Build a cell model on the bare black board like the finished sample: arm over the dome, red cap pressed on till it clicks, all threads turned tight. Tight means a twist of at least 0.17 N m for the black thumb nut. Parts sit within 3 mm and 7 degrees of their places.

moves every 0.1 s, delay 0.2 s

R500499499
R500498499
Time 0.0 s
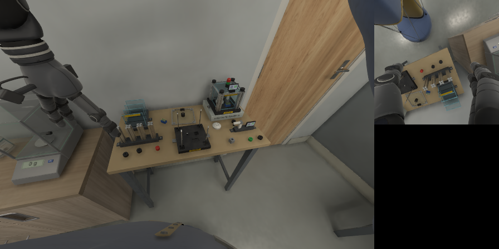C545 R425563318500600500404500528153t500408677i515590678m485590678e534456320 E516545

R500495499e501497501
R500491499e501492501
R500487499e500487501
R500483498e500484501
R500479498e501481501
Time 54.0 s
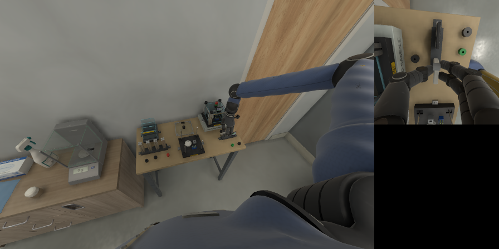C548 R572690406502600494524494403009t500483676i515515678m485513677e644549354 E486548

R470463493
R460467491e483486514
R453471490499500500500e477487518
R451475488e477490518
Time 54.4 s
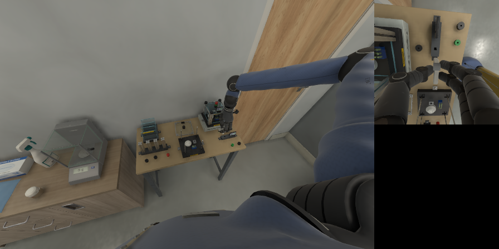C548 R560676404502600495524494403009t500483676i515515678m485513677e641543357 E486548

R450480487e475494519
R449482487500500501500e471494520
R446487486e466496522
R446492487e465499522
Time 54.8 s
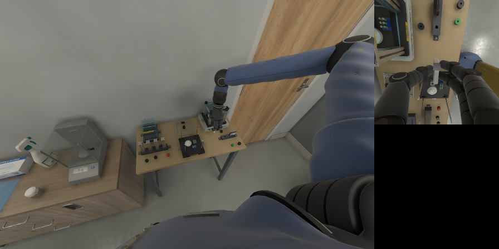C548 R540667399501600494524494403009t500483676i515515678m485513677e630539365 E486548

R446502487499500501500e463506522
R449512487e463512521
R460527489e468518518
R471537492e474526514
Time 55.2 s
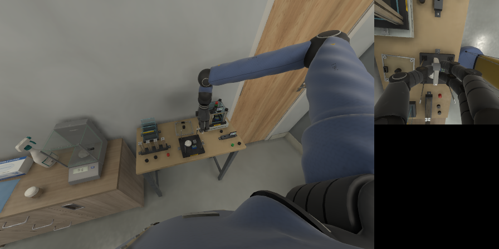C548 R518667394500600494524494403009t500483676i515515678m485513677e614539375 E486548

R484537495e484524509
R494529497
R499515499
R500505498
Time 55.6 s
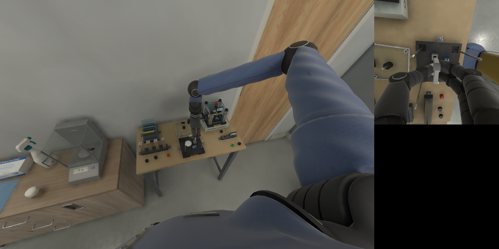C548 R510683392500600493524493403009t500483676i515515678m485513677e604549380 E486548

hold
hold
hold
hold
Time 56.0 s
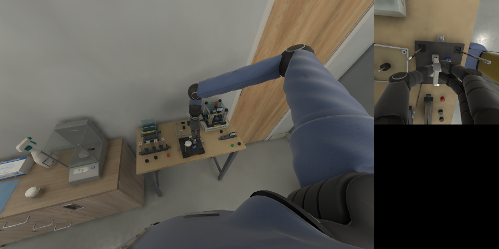C548 R510685392500600493524494403009t500483676i515515678m485513677e604550380 E486548

hold
R498501498502500497500
R496503497504499495500
R495504497503499496500
R497503498501500498500
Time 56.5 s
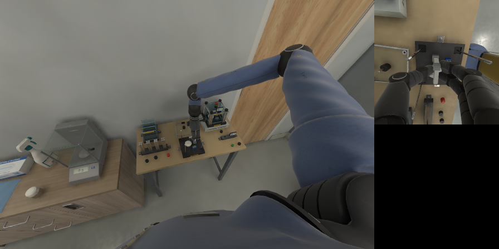C548 R509686392503600496525495403009t500483676i515515678m485513677e601550381 E486548

R499503499
R500503499
hold
hold
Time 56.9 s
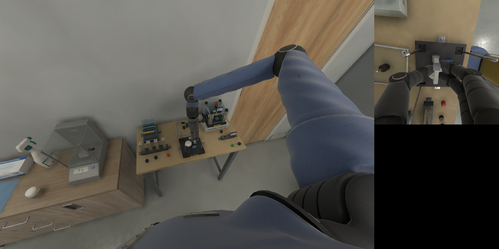C548 R509688392505600497524495403009t500483676i515515678m485513677e599551382 E486548

hold
R499499498
hold
hold
hold
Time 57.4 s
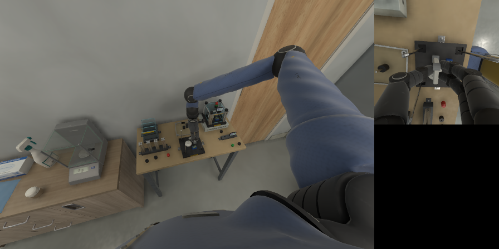C548 R509688391505600497524495403009t500483676i515515678m485513677e599552382 E486548

R499502498
R499506498
R499506498500500499500
R499504498
hold
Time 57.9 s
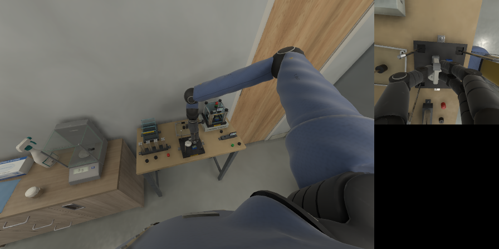C548 R509690391505600496524495403009t500483676i515515678m485513677e598553382 E486548

hold
hold
R500499499t500514494i500487495m500489495
R500498499t500505499i500495499m500496499
Rt500499500i500501500m500501500
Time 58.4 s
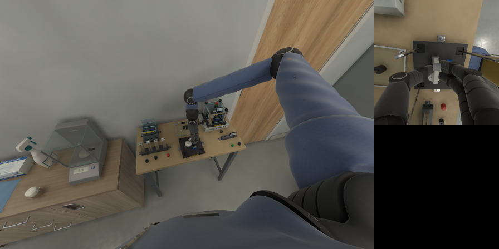C548 R509691391506600497524495403009t500483676i515515678m485513677e598553382 E486548

Rt500498500i500502500m500502500
Rt500497500i500503500m500503500
R499497499t500496500i500504500m500504500
R499488499t500488500i500512500m500514500
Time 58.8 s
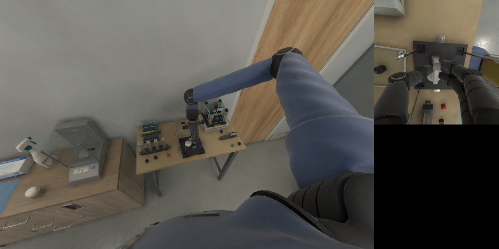C548 R509691391506600496524495403015t500480676i515518678m485516678e598553382 E486548

R497477499t500488500i500513500m500515500
R491465497e500480500
R483459495e493476502
R472459495500500500500e485479504
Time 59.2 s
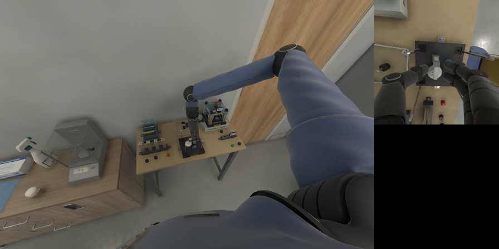C548 R507682391505600497524496403040t500468676i515530678m485530678e598547382 E486548

R462463494499500501500e475482507
R455473491e467488509
R452478492e461488509
R451488490499500501500e456483508
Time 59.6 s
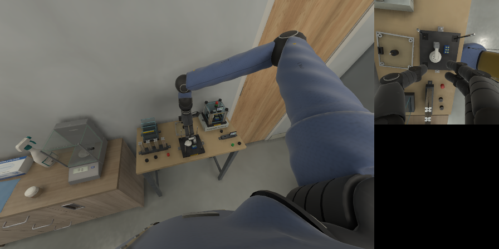C548 R493667389504600496524495403043t500466676i515532678m485532678e588540385 E486548

R450489491e455483507
R448493491500500502500e455493506
R450503489e456507505
R452509492e457511504
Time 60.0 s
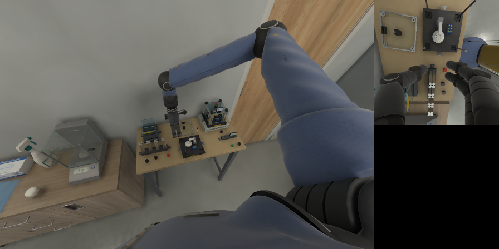C548 R473663385503600495524495403043t500466676i515532678m485532678e569534388 E486548

R458516493500500502500
R471520494
R486519496
R496513497
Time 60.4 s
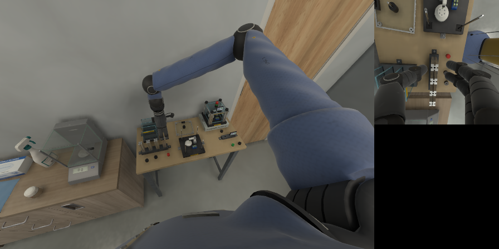C548 R456668383501600495524495403043t500466676i515532678m485532678e553538389 E486548

hold
hold
hold
hold
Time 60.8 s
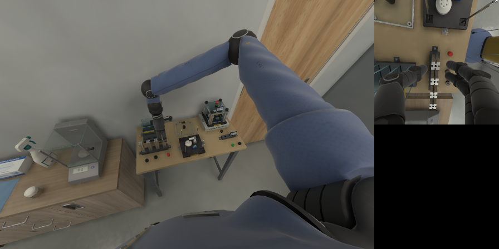C548 R455672382501600495525495403043t500466676i515532678m485532678e552541390 E486548

hold
hold
R500499500
hold
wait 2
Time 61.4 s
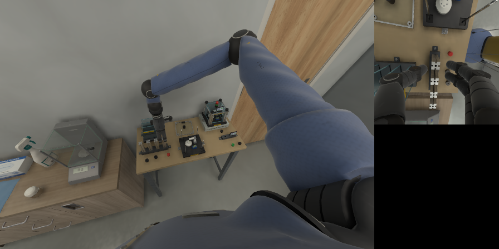C548 R455672383501600495525495403043t500466676i515532678m485532678e552541390 E486548

R499508499500501499500t500505500i500494499m500496500
R499517499
R499520499i500495500m500496500
R499516500t500504500i500496500m500496500
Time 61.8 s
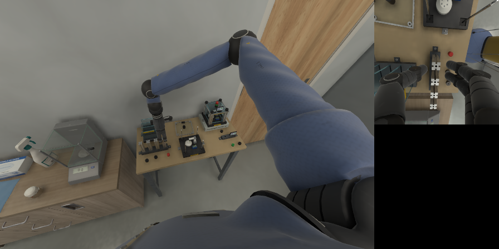C548 R455674383501600495524495403038t500469676i515529678m485530678e551544390 E486548

R499511499t500504500i500496500m500496500
R500506498t500504500i500495500m500496500
R500502498t500504500i500496500m500496500
Rt500504500i500496500m500496500
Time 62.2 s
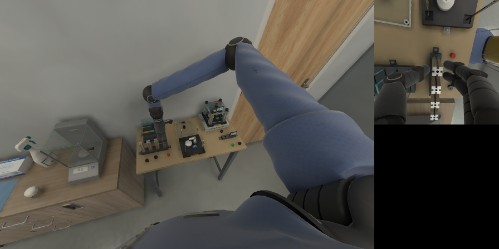C548 R455681383501600495524495403028t500474676i515524678m485525678e550547390 E486548

Rt500504500i500495500m500496500
Rt500499500i500501500m500496500
R499499499t500501500i500499500m500499500
Rt500505498i500496499m500498499
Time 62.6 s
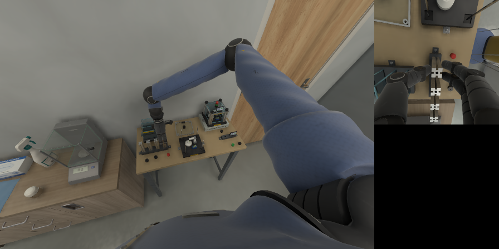C548 R455681383501600495524495403022t500476677i515521678m485521678e550548390 E486548

Rt500510497i500493498m500495498
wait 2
R499497499m500494498
R499489499i500493497e501493500
R499478499e504486500
R500465499t500509497i500492498m500493498e505478499
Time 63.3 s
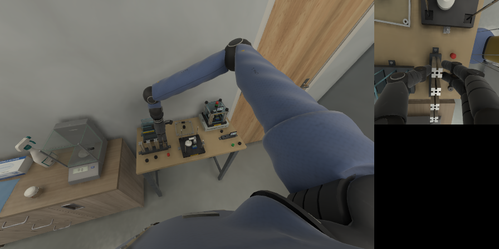C548 R455681383501600495524495403019t500479676i515520678m485520678e550546390 E486548

R502456499t500510497i500492498e508472498
R506449502t500511496i500491497m500492497
R512449505
R518453508
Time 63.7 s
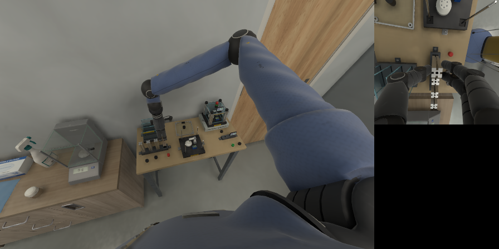C548 R455666383501600495524495403019t500479676i515520678m485520678e554535389 E486548

R523457511
R528460512e531474493
R533465515e534474492
R537472516e533468489
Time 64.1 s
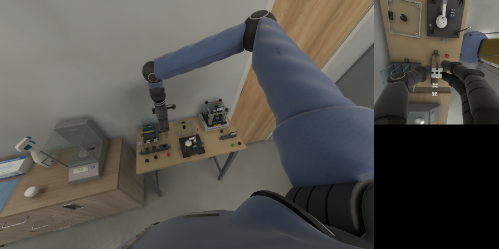C548 R464647387501600495524495403019t500479676i515519678m485520677e567523387 E486548

R540479518e533472488
R536491516e531488491
R529504512e525501495
R517513508
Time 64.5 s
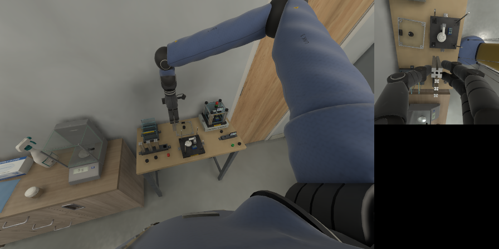C548 R480637395501600495524495403019t500479676i515519678m485520677e581513382 E486548

R506515503
R500510499
hold
hold
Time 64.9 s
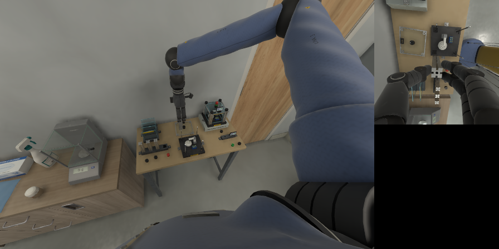C548 R486643398501600495524495403018t500479676i515519678m485520677e583516382 E486548

R500498498
hold
hold
hold
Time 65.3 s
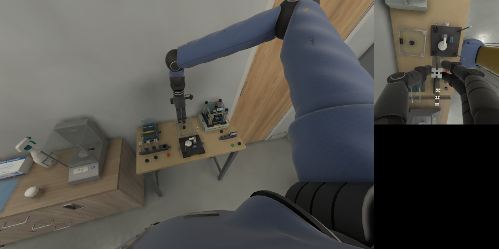C548 R487643398501600495524495403018t500479676i515519678m485520677e584516382 E486548

hold
hold
hold
hold
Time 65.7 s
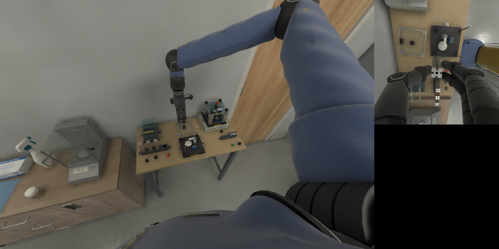C548 R487643398501600495524495403018t500479676i515519678m485520677e583516382 E486548

hold
R499498498
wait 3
R501500499501499500500
R502502499501499501500
R501503498
R499502497
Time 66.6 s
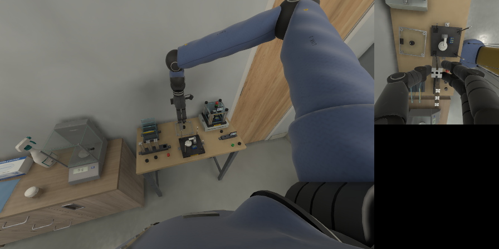C548 R487644398501600496525496403018t500479676i515519678m485520677e584516382 E486548

R498502498
R498503498
hold
hold
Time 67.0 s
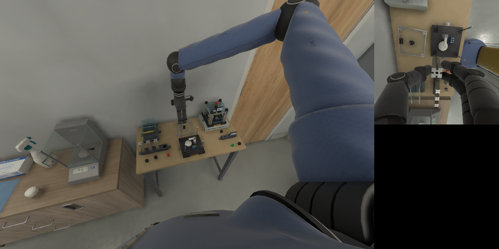C548 R487646397501600496525496403018t500479676i515519678m485520677e584518382 E486548

hold
R500511499
R499526499
R499538499e491525507
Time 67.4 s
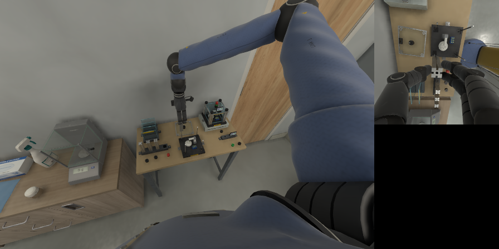C548 R487648398501600496525496403018t500479676i515519678m485520677e584519383 E486548

R499541499501500500500e492524506
R499544498
R500542497
R500534498
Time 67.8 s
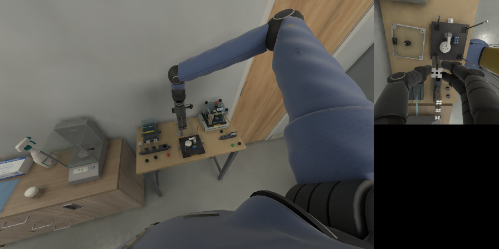C548 R487665398501600496525496403018t500479676i515519678m485520677e581529385 E486548

R500525498
R499514498
R499507498
R499502499
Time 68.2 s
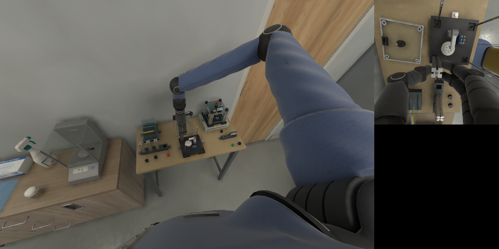C548 R487677397501600496525496403018t500479676i515519678m485520677e579537387 E486548

R500502499
hold
hold
R499498498
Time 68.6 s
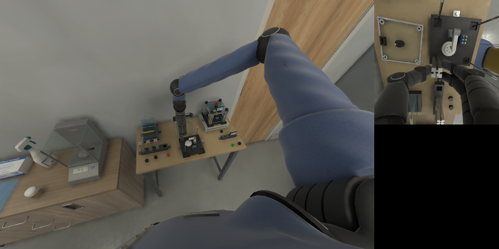C548 R487679398501600497525496403018t500479676i515519678m485520677e579539387 E486548

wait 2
Rt500506498i500496499m500497499
Rt500501500i500499500m500500501
R499497499t500499500i500502500m500502500
R499496499t500497500i500503500m500503500
R499488499t500496499i500504499m500504499e501491499
R499477498t500492500i500508500m500508500
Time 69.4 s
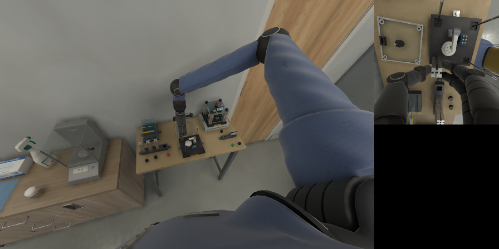C548 R487678398501600497525497403023t500477677i515521678m485522678e579538387 E486548

R493468496t500491500i500509500m500508500
R485467493m500507500
R470471488i500504500
R459478483499500499500m500502500
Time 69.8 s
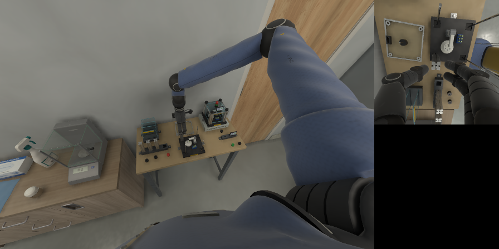C548 R484667396500600497525497403040t500467677i515530678m485530678e578531386 E486548

R451486480e456494505
R449492479
R449497478
R451503478
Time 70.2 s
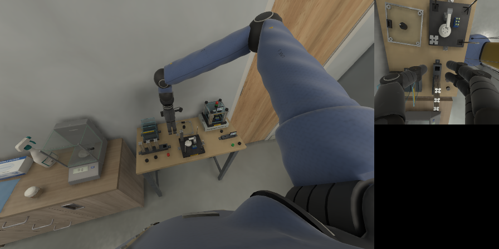C548 R465661389501600496525496403043t500466677i515532678m485532678e561528388 E486548

R453511480499500501500
R457518482e457517500
R471522487e470517500
R485521492
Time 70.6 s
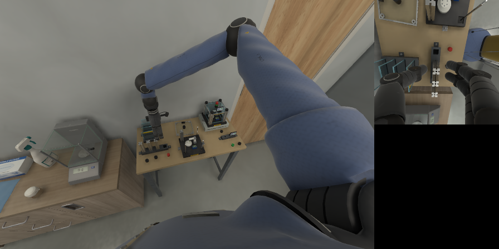C548 R446666381501600495525495403043t500466677i515532678m485532678e543534389 E486548

R496513496
hold
hold
R499498499
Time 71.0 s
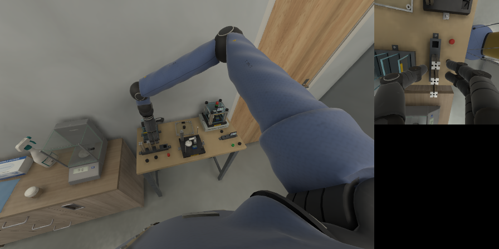C548 R442672379501600495525495403043t500466677i515532678m485532678e539538389 E486548

hold
hold
hold
hold
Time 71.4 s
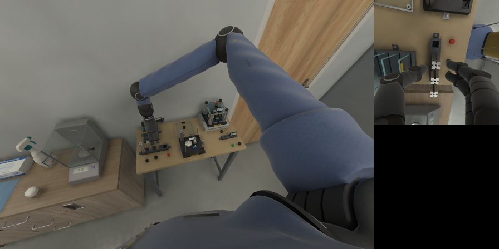C548 R442672379500600495525495403043t500466677i515532678m485532678e538538389 E486548

hold
hold
R499509499500500499500t500505500i500495500m500496500
R500518499
R500521499t500505500i500495500
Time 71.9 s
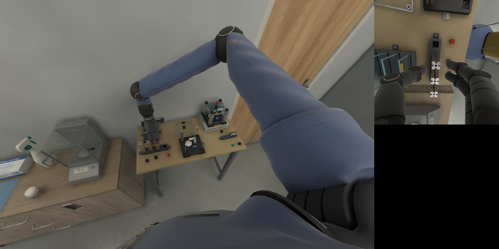C548 R442672380500600495525495403043t500466677i515532678m485532678e538539389 E486548

R499516499t500505500i500495500m500496500
R500511498t500505500i500495500
R500507498t500505500i500495500m500496500
Rt500505500i500495500m500496500
